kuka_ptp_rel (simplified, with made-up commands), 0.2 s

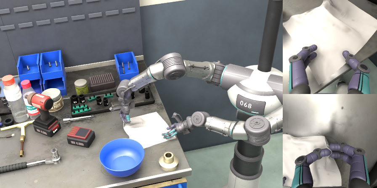R joints 125 21 -48 77 -141 52 -129, 315 -468 32, 9 -5 -100, -50 -87 0, 0, tips 0 -4 82, 8 5 84, -8 4 83. L joints 76 -23 81 71 44 34 -55, 265 -289 12, 23 -79 -57, -97 -21 -11, 45, tips 0 28 96, 8 -27 97, -8 -28 97. Torso joints 316. Camera 1176 256 985, -66 -48 -58, -55 83 -7

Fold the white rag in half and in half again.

R: PTP_REL {A1 4.69, A2 -5.30, A3 0.29, A4 5.18, A5 -0.12, A6 -3.36, A7 -3.39}
L: GRIP(49.5)
